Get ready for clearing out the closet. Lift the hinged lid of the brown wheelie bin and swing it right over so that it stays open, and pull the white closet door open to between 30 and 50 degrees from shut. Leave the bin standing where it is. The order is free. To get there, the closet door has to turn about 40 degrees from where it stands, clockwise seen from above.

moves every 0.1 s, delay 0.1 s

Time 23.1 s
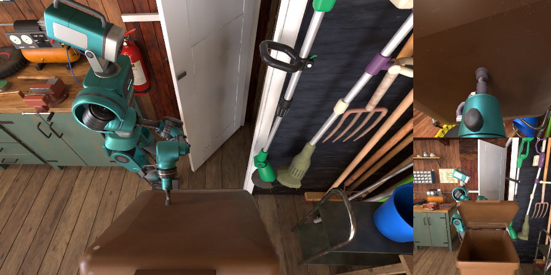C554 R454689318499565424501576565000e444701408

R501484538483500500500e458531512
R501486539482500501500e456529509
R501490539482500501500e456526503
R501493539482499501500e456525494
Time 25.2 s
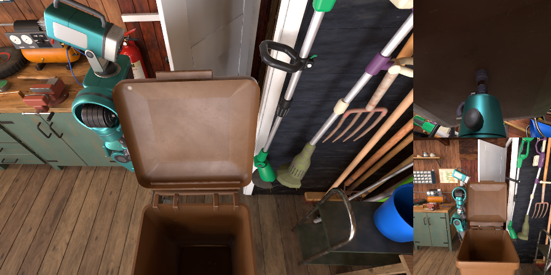C554 R454687379500470405501595470040e394729399

R501503507503496500500
R504504512504493501500e499500501
R507505515504490501500e500500499
R514505515503486501500
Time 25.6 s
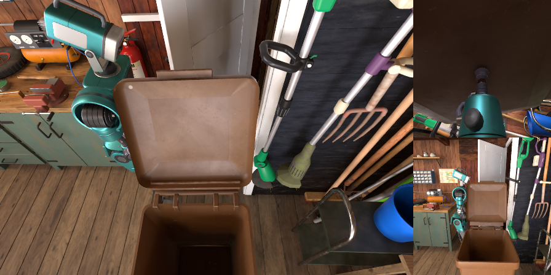C554 R455689383508474404502597474040e394729400

R521505514502484500500
R524505513501482500500
R526504512501481501500
R526504512501481501500
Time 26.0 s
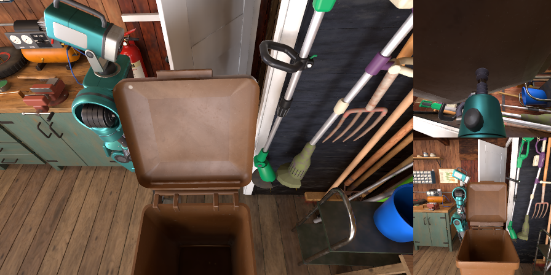C554 R464691390532476408508597478040e394729399

R525504512501482501500
R525504512501482501500
R525504512501482500500
R522504511501483500500
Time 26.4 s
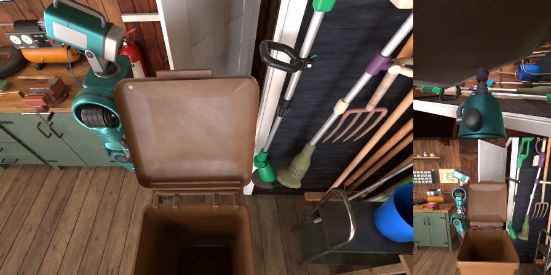C554 R476693395556478420512598482040e395729396

R519504510501486501500
R514503508501489501500
R510502505501492500500
R505500502500496500500
